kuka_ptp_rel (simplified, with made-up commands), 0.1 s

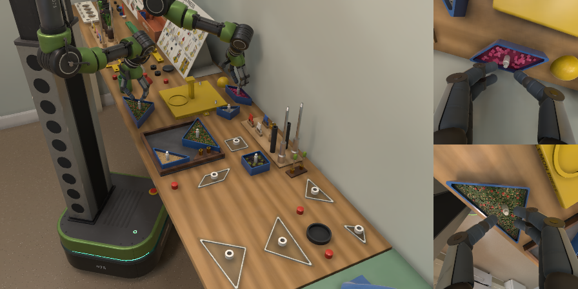R joints -63 -11 94 30 -101 61, 172 49 880, 10 1 -99, 99 5 10, 25, tips 0 -22 145, 12 21 146, -12 21 146. L joints -3 19 58 -27 -99 -37, 553 250 878, 17 3 -99, -71 70 -10, 26, tips 0 22 145, 12 -21 147, -12 -21 147. Torso joints 818. Base. Camera 769 -1292 1774, -16 77 -62, 98 20 0

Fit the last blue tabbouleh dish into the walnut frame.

R: GRIP(25.6)
L: PTP_REL {A1 -0.12, A2 0.02, A3 -0.01, A4 0.04, A5 -0.06, A6 0.10}
L: GRIP(26.0)
